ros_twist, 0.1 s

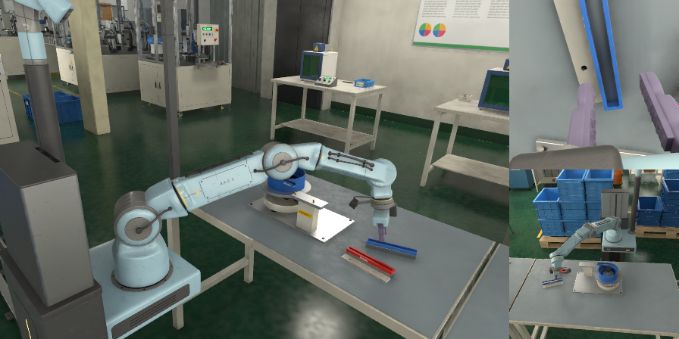R 670 -416 61, 7 -19 -98, -94 -34 0, 38. Base. Camera -348 -787 661, 68 63 -38, 69 -72 4

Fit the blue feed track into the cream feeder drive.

twist: {linear: {x: -0.003, y: -0.003, z: 0.000}, angular: {x: 0.00, y: 0.01, z: 0.05}}
gripper: {position: 0.038}
cmd_vel: {linear: {x: 0.000, y: 0.000}, angular: {z: 0.00}}
